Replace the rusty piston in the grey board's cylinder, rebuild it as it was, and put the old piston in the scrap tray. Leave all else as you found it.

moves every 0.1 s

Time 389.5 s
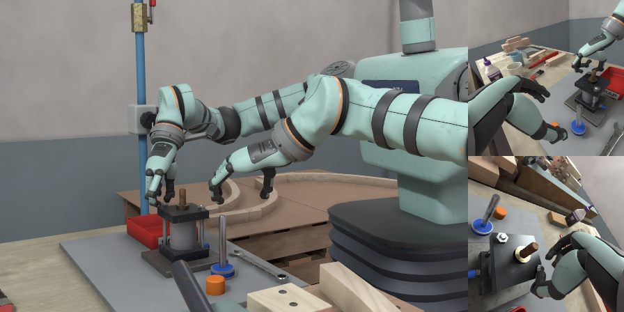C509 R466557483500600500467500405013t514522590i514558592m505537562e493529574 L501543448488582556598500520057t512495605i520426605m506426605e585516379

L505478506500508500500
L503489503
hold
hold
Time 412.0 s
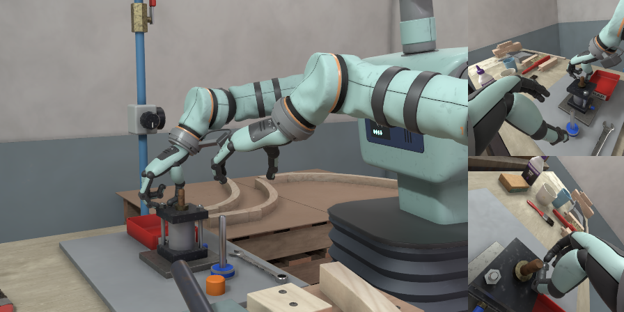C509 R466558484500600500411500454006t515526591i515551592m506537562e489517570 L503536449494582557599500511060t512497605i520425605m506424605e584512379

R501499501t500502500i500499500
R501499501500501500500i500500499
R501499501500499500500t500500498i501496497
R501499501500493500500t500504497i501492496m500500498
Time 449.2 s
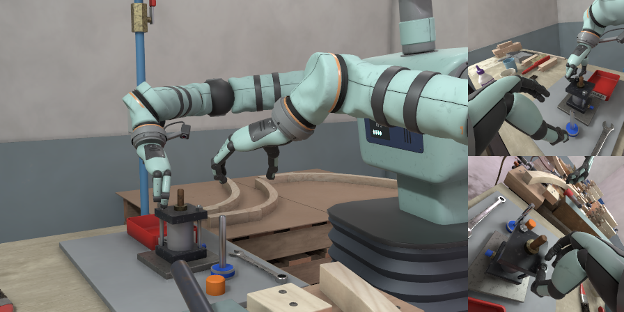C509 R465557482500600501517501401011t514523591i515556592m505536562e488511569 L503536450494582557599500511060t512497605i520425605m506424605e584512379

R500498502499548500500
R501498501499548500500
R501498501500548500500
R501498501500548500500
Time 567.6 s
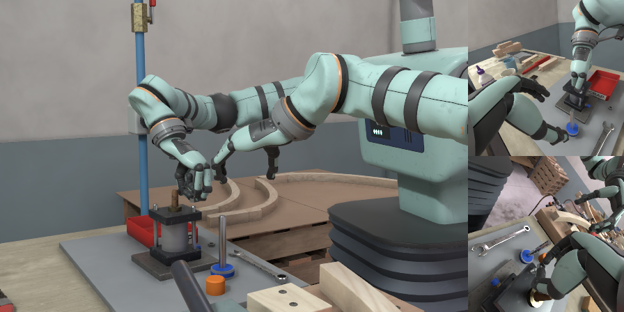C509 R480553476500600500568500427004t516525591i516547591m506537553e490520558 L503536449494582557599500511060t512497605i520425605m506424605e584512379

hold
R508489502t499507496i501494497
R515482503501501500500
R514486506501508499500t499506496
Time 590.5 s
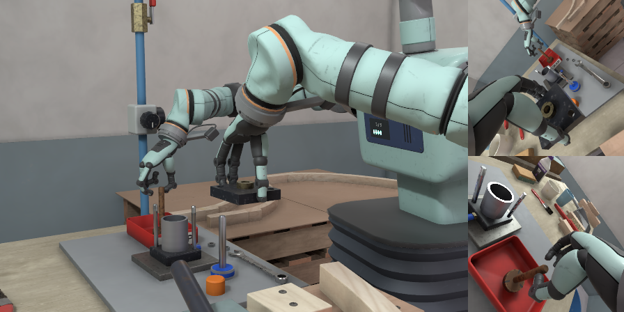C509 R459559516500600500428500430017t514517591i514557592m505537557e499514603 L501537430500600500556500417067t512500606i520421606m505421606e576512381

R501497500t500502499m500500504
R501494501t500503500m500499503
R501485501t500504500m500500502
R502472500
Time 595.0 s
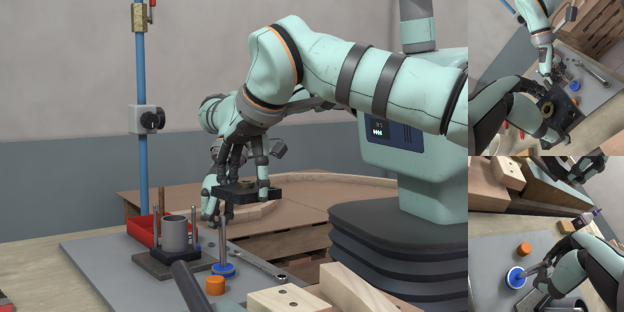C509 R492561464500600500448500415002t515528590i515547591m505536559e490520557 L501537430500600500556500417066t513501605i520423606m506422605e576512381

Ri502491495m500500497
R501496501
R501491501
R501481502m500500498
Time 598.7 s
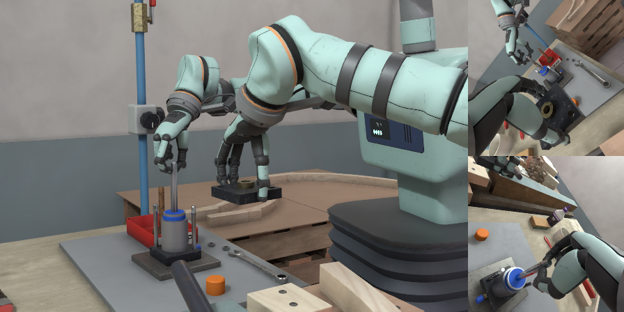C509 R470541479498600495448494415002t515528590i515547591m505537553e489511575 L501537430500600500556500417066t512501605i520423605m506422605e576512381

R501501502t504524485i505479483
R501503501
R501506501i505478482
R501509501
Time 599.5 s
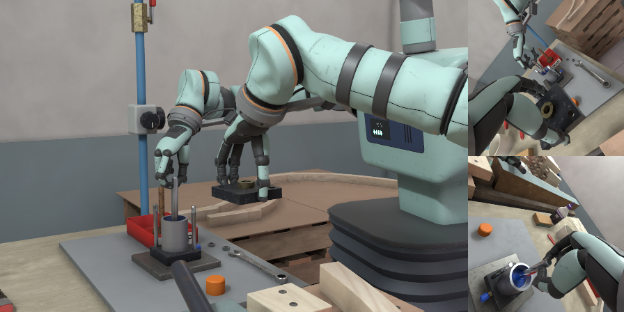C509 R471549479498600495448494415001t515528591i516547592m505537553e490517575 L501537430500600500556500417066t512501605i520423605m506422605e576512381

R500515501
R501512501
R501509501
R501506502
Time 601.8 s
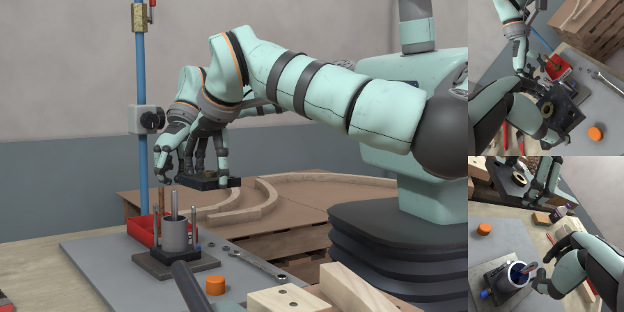C509 R470545482499600494447495415007t515525591i515551592m505537553e490515576 L487538454500600500556500417066t513501605i520423605m505423605e556514391

R492479534496506493500t499495500i499508500m500500505 L476499542
R488486542494509491500i499506499m500500505 L475499543501500501500
R486491544493511489500m500500505 L475499543
R486494544493512488500m500500504 L476501540
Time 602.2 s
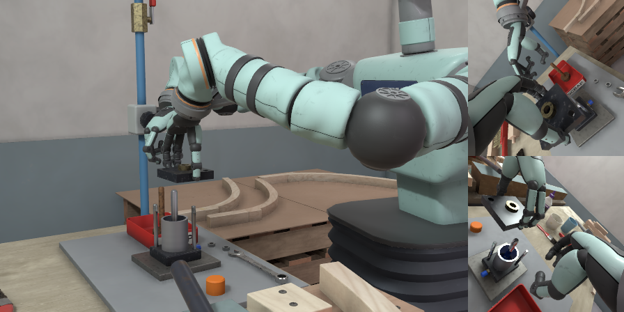C509 R465540500512598484435496424014t514521591i514558592m505537559e494512593 L475538472500600501555501417066t513501605i520423605m505423605e542514404

R487494542494511488500m500500503 L480504535
R490495534495509490500m500500502 L489509521
R494496525496507493500 L497512507
R498497512498504497500 L501507499t499488501m501505500
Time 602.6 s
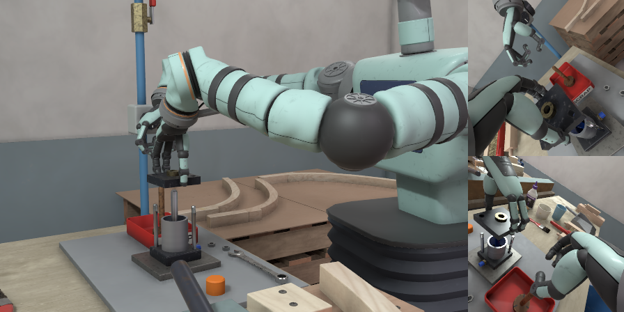C509 R461538513522594474425499433014t514521591i514558592m505537562e500510605 L471543480500600501556501417066t513501605i520423605m505423605e536516413

hold
R501498499
L501498500
hold
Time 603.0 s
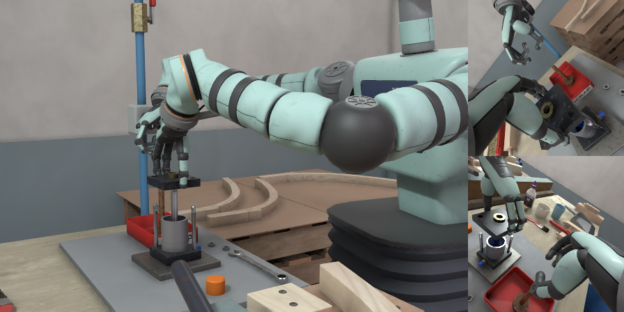C509 R461538513522594474425499434014t514521591i514558592m505537562e501510606 L471543480499600501556501417066t512501605i520423605m506422605e536516413

hold
R502499499
R502499498 L502497498
hold
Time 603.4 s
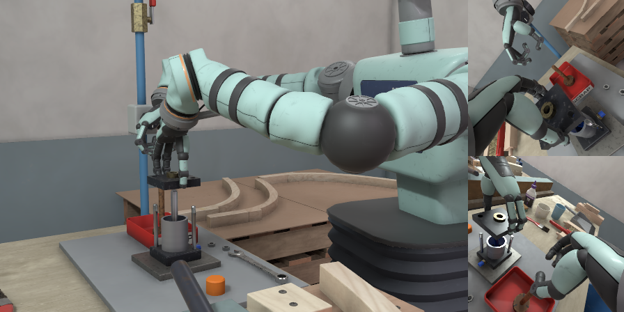C509 R461538513522594474425499434014t514521591i514558592m505537562e500510606 L471543480499600501556501417066t512501605i520423605m506422605e536516412

R502498499 Lt501488501i499506501
hold
L501498500
L501499500
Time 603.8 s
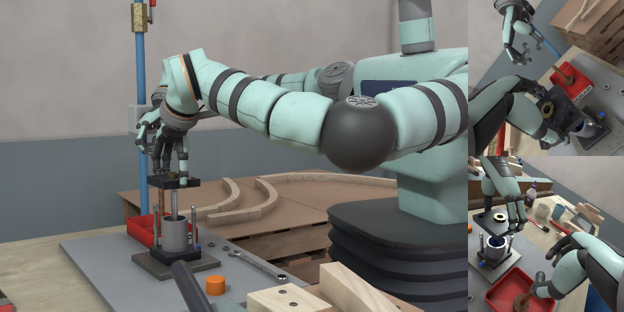C509 R461538513522594474425499434014t514521591i514558592m505537562e500510606 L471543480499600501556501417066t512501605i520423606m506422605e536516412

L502501500501499500500
L503503500502499499500
L502504499502499499500
L502505499
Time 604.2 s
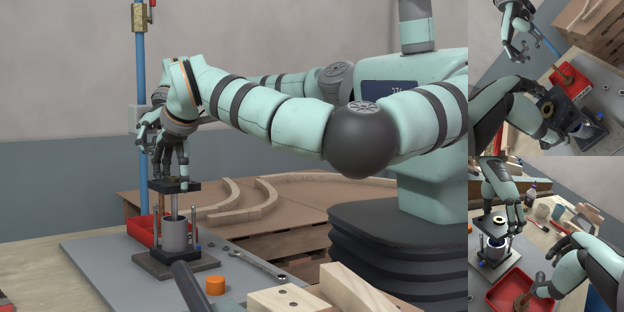C509 R461538513522594474425499434014t514521591i514558592m505537562e500510606 L471545480500600503557502418066t512501605i520423606m506422605e537518412

L502506500
L501508500t502488501
L501509500
L501508500
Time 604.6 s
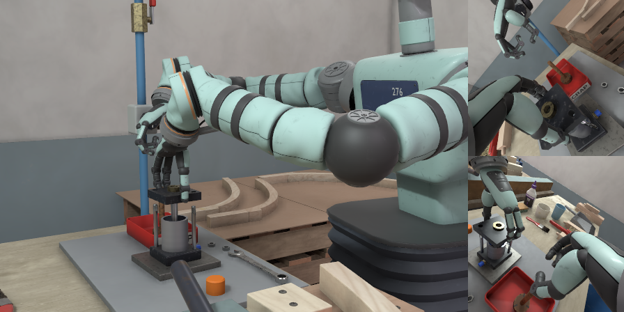C509 R461538513522594474425499434014t514521591i514558592m505537562e500510606 L471550480500600503557502418066t513501605i520422606m506422605e537521412

L501505500
L501502500
hold
hold
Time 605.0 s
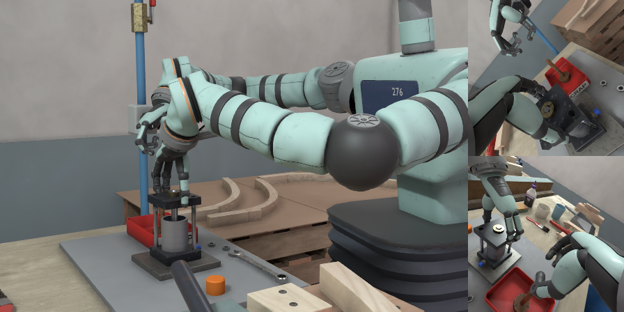C509 R461538513522594474425499434014t514521591i514558592m505537562e500510606 L471551480500600503557502418066t513501605i520423606m506422605e538522412

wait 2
L502498499500501500500
L502499499501502500500
L502501499501502500500
L502504500
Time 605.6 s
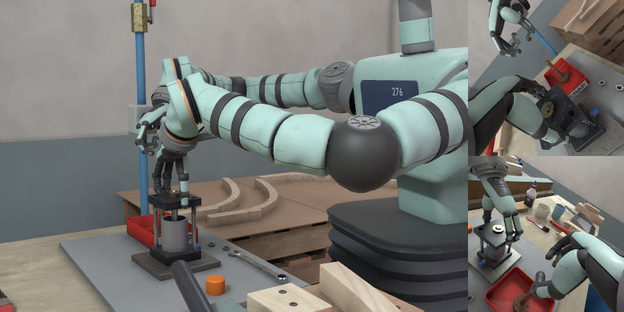C509 R461538513522594474425499434014t514521591i514558592m505537562e500510606 L471552480501600504555503417066t513501605i520422606m506422605e538523412

L501506500
L501509500t499488501
L502511499
L502509499
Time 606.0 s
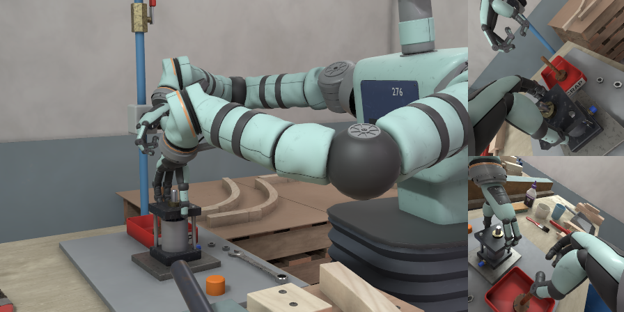C509 R461538513522594474425499434014t514521591i514558592m505537562e500510606 L471557480501600504555503416066t513501605i520422606m506422605e538525413

L501505500
L501501500
hold
hold
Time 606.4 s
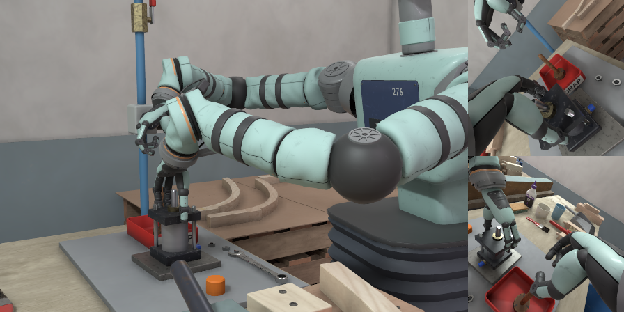C509 R461538513522594474425499434014t514521591i514558592m505537562e500510606 L471558480501600504555503416066t512501605i520422606m506422605e539526413

R504500498500496501500 Lt501494501i500503500m500503500
R508502496501492502500 L502497499t501500500i500500501m500501500
R512504495502488504500 L502487499t500501500i500499500m500499500
R515505494502485505500 L502475499
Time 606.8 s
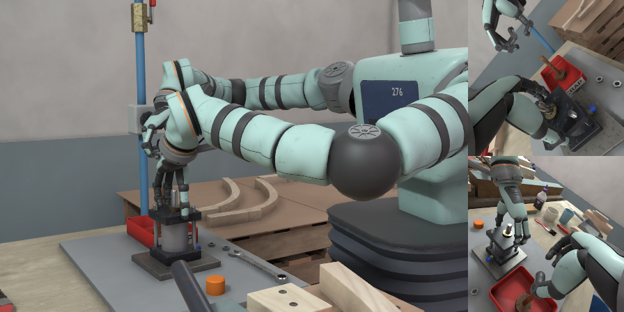C509 R464540512522595478433498426014t514521591i514558592m505537562e500512605 L471556480501600504555503416068t513502605i520421606m506422605e538525413

R516505494501483506500 L507467493501497499500i500499500m500499500
R516505494501483506500 L515464486502494497500t500503500i500495500m500494500
R516506493502483506500 L524472476503491496500t500504500i500495500
R517506493502483505500 L531483468505487495500t500501500i500498500m499499500
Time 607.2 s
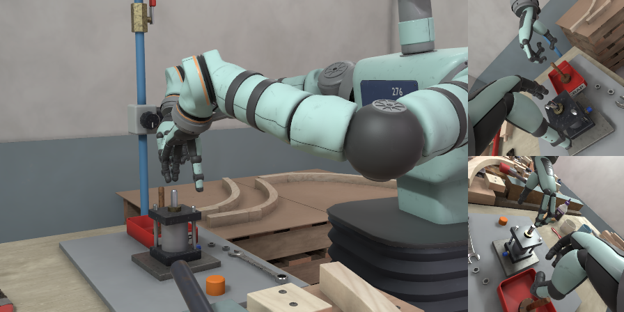C509 R471544509517598486457495410014t514521591i514558592m505537562e500515604 L478542472504600508564503423076t512505605i520417606m506417605e542517405

R516506493502484505500 L535488464506486494500t500496501i500502500m499504500
R516506493502484505500 L535489463505486493500t500499500i500500499m500502500e537495467
R516506494502483506500 L535489464505485493500t500497499i500502499m500504500e539493470
R515506495502483506500 L534489466505486493500t500499499i500503499m500505500
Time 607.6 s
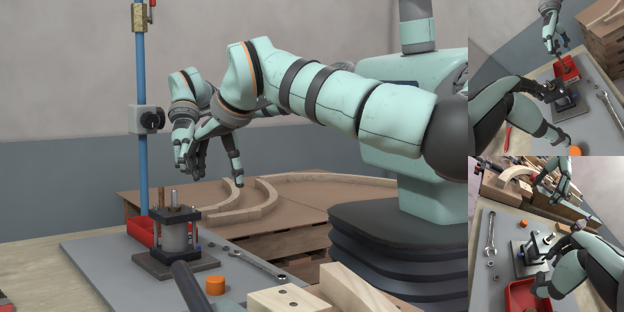C509 R476547507512599492479495402014t514521591i514558592m505537562e499518601 L491538458509598516578503438071t512502605i520418605m505420605e559514389

R514507495502484505500 L529490472504489494500t500498499i500505500
R513508495502484505500 L522492479503491496500t500496500i500505500
R512508496502484505500 L512496488i500502501
R511510497502484505500 Lt500492501i500504501m500504500
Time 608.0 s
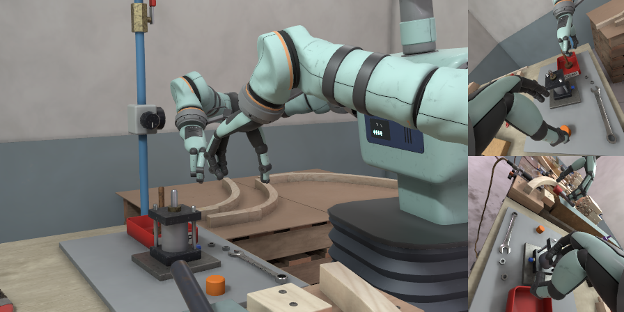C509 R482551504504600498507498400014t514521591i514558592m505537562e497521597 L501535449512597522586501448061t512498605i520424606m505425605e571510382

R512517496502486505500 L500499500500500499500t500499500i500501500m500501500
R512525496501490503500 Lt500496500i500503500m500502500
R510535498500495502500 Lt500502499i500499499m500498500
R506543499 L502499501
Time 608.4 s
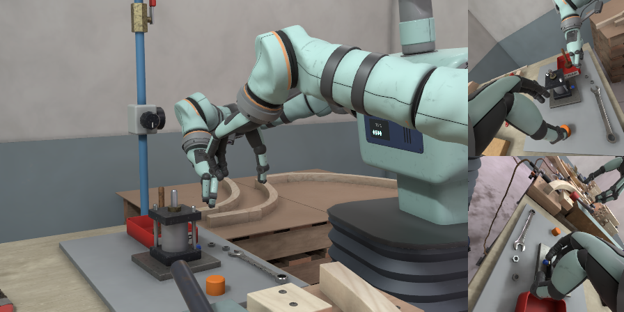C509 R486565503500600500520500402014t514521591i514558592m505537562e498528595 L501536449513597522586500448057t512495605i520426605m505426605e571510382

R503539500
R502529501 Lt500501500i500499500
R501515501
hold
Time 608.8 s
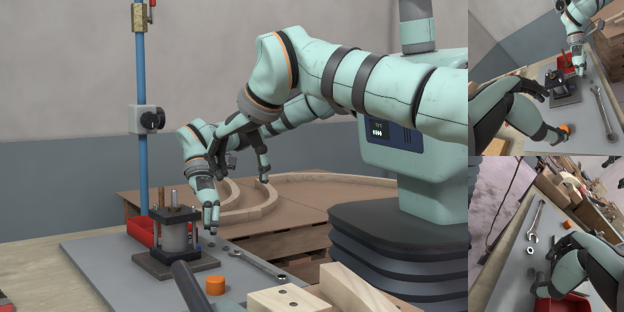C509 R486576503500600500520500402014t514521591i514558592m505537562e501536595 L501536449513597522586500448060t512497604i520424605m505425605e571510382

R501499500
hold
R501500500
R500508500500502500500e503509498
R500515500501504500500t500501500e506513498
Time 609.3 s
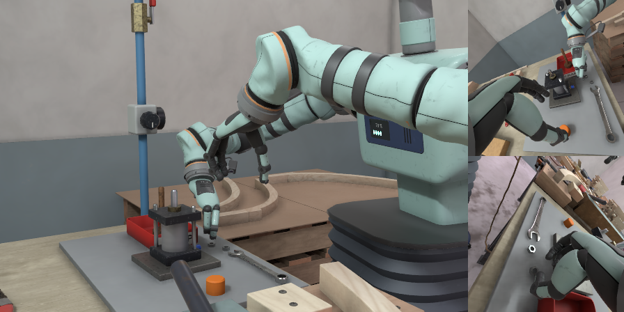C509 R486579503500600500517500402014t514521591i514558592m505537562e502537595 L501536449513597522586500448060t512497604i520424605m505425605e571510382

R501515501501504500500t500503499i500497499 L501498501
R501511501t500501500i500499500
R501506501t500502499i500498499
Rt501500500i500500501
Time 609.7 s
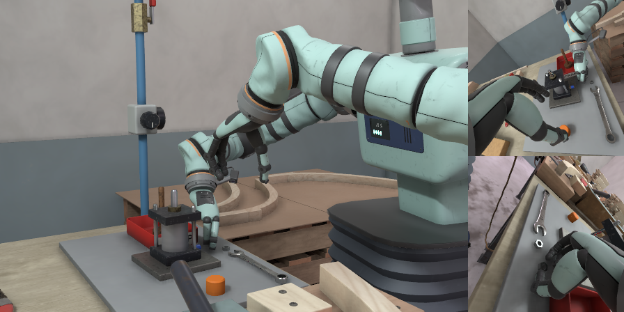C509 R486583503500600501515501401011t514523590i514556591m505537562e504541594 L501536449513597522586500448060t512497604i520424605m505425605e571510382

hold
Rt500501500i500498500
Rt500504500i500495500
hold
Rt500504500i500495500
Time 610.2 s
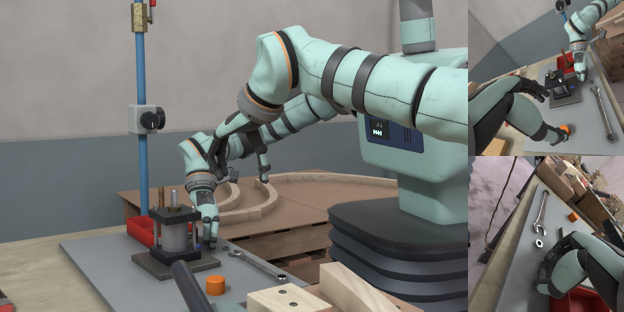C509 R486583503500600501515501401006t515526590i515552591m505537562e504541594 L501536449513597522586500448060t512497604i520424605m505425605e571510382

Ri500495500
Rt500502500i500495500
Rt500498500i500499500
Rt500500499i500499499
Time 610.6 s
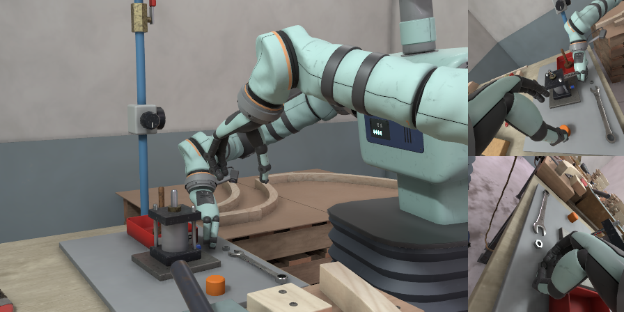C509 R486583503500600501515501401005t514526591i515549592m505537562e504541594 L501536449513597522586500448060t512497604i520424605m505425605e571510382

Rt501503498i501497498m500500497
Rt501505497i501496497
hold
Rt501506498i501494498m500500497
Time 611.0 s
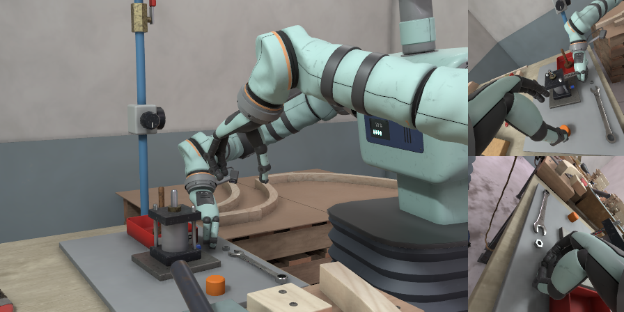C509 R486583503500600501515501401003t515527589i516549591m505537559e504541594 L501536449513597522586500448060t512497604i520424605m505425605e571510382

hold
Rm500500497
Rt500506498m500500497
hold
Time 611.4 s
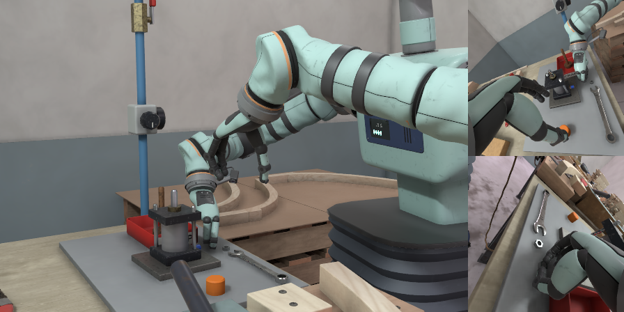C509 R486583503500600501515501401003t515527590i516548592m505537555e504541594 L501536449513597522586500448060t512497604i520424605m505425605e571510382

hold
Rm500500498
hold
R500499501
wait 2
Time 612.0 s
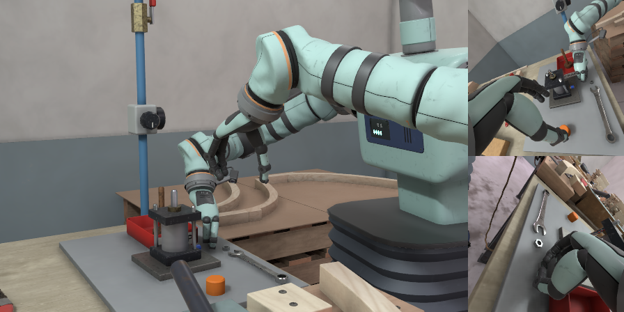C509 R486583503500600501515501401003t515527590i516548592m505537553e504541594 L501536449513597522586500448060t512497604i520424605m505425605e571510382

hold
R501493500
R501485500
R501469500
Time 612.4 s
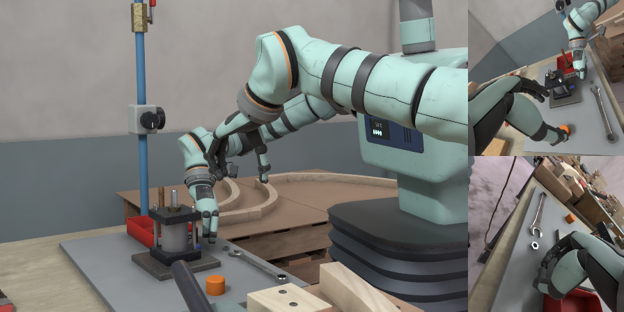C509 R486579503500600501515501401003t514527590i516548592m505537553e503539594 L501536449513597522586500448060t512497604i520424605m505425605e571510382

R501454500
R500447500
R499448499
R494455494499497500500
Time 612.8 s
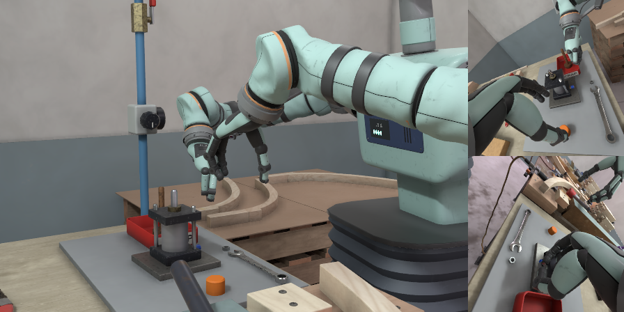C509 R485557502500600501515501401003t514527590i516549592m505537553e498526595 L501536449513597522586500448060t512497604i520424605m505425605e571510382

R488465489499493500500
R485477486500488499500
R483487485500484500500
R481493483500482500500
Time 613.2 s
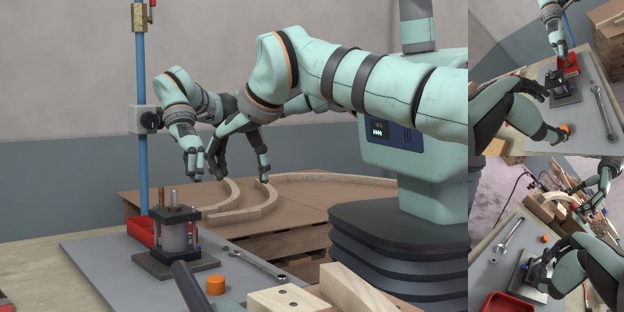C509 R478549496500600500535500406003t514527590i516549592m505537553e493520585 L501536449513597522586500448060t512497604i520424605m505425605e571510383

R479496482500482500500
R478498481500482501500
R478498481500482501500
R478498480500483501500
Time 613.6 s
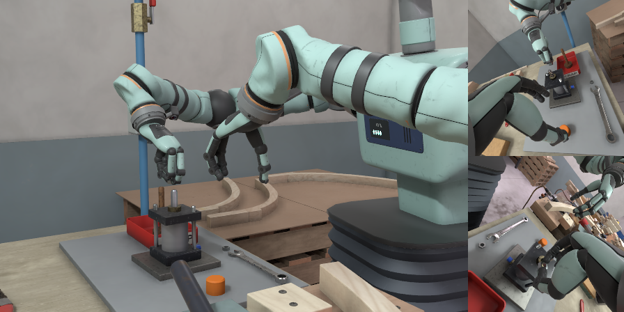C509 R467548487501600501560500420003t514527590i516549592m505537553e489518567 L501536449513597522586500448060t512497604i520424605m505425605e571510382

R479499481500483501500
R485505484500486501500
R493511488500490501500
R500513494500494501500
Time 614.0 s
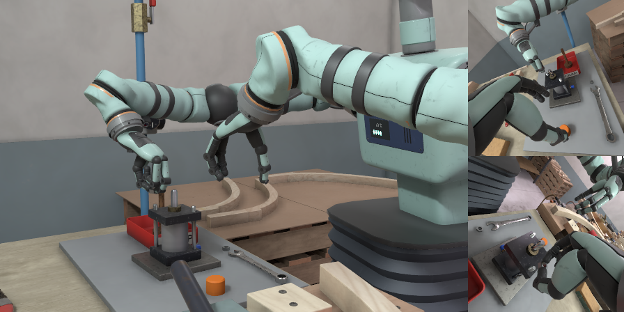C509 R462551481501600501573500432003t514527590i516549592m505537553e490514548 L501536448513597522586500448060t512497604i520424605m505425605e571510382

R504512499t502505498m500501499
R504507501
hold
hold
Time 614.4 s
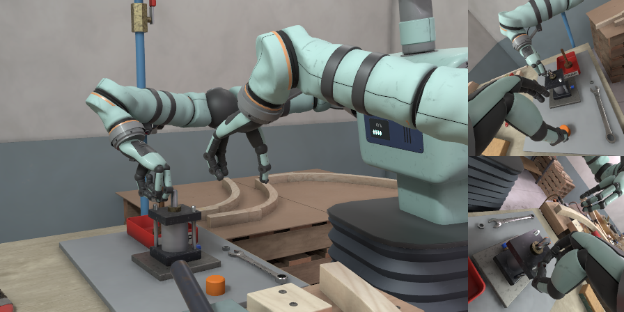C509 R462554480500600501574500433004t516527590i516548592m505538552e491516547 L501536449513597522586500448060t512497604i520424605m505425605e571510382

hold
hold
hold
R502498502
hold
